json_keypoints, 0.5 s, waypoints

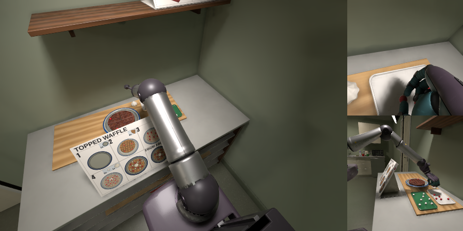R 775 -80 68, 12 9 -99, 60 -80 0, 3, tips 18 33 106, 18 58 108, 6 43 68, -10 41 61, -21 40 55. Base. Camera 11 116 807, 56 -32 -76, -49 -87 0
{"arm": {"points": [760.6, -91.0, 187.0, 768.2, -71.2, 68.4, 781.7, -89.2, 68.4], "thumb": [17.6, 33.4, 106.3], "index": [18.2, 58.3, 108.0], "middle": [6.3, 43.4, 67.7], "ring": [-9.8, 41.2, 60.6], "little": [-21.2, 40.1, 54.7]}, "base": [0.0, 0.0, 0.000]}

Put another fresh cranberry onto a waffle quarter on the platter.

{"arm": {"points": [684.7, 28.8, 185.4, 689.7, 42.9, 65.9, 699.6, 25.1, 66.0], "thumb": [17.6, 36.4, 105.3], "index": [19.2, 54.3, 106.0], "middle": [6.3, 44.4, 66.7], "ring": [-9.8, 41.2, 59.6], "little": [-20.8, 40.1, 54.6]}, "base": [0.0, 0.2, 0.000]}
